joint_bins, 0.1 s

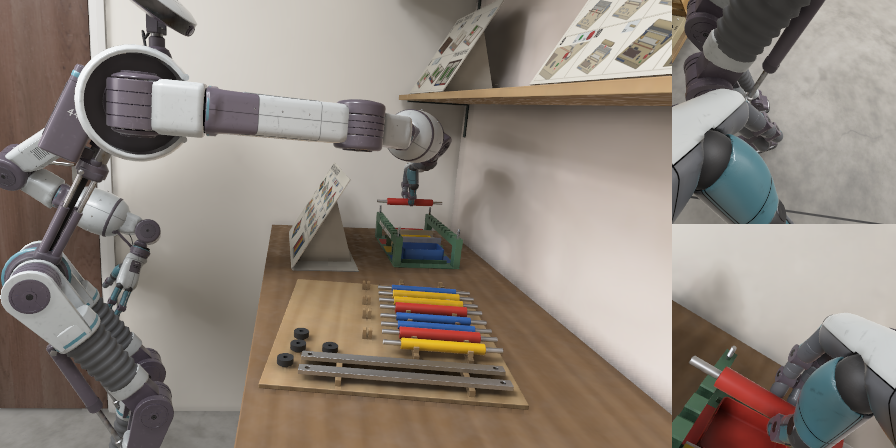R joints 113 15 -95 50 123 -50 -46, 945 70 985, 3 12 -99, 35 93 12, 18, tips 21 39 153, 33 77 155, 9 77 154. L joints -34 35 8 128 49 -87 -62, -4 355 619, -53 33 -78, -1 92 40, 119, tips 21 14 152, 30 -130 154, 6 -130 154. Torso joints 455. Base. Camera -14 -1360 1280, 42 88 -23, 91 -42 6

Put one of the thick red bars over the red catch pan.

125 122 130 118 128 127 123 6 128 128 128 128 128 128 128 128 128 128 128 128 129 128 128 128 255 128 128 128 128 128 128 128 128 128 127 128 128 128
